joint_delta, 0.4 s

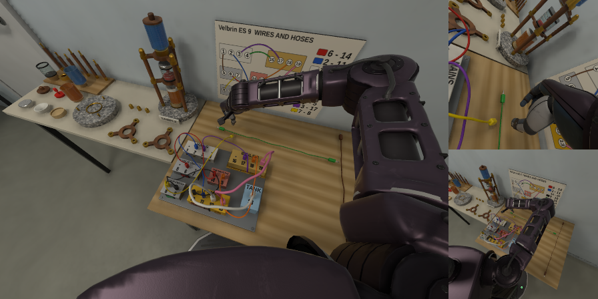R joints 95 31 -115 99 52 -52 58, 556 -67 106, 5 -20 -98, 89 45 -5, 15, tips 13 20 104, 13 58 105, 6 37 62, -8 34 56, -18 33 50. Torso joints 649. Base. Head -5 57. Camera 120 -8 577, 54 -4 -84, -8 -100 0

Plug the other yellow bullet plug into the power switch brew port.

R505479478405715599175501t500500500i500500500m500500499r500500500l500500499 B500500500 E499500
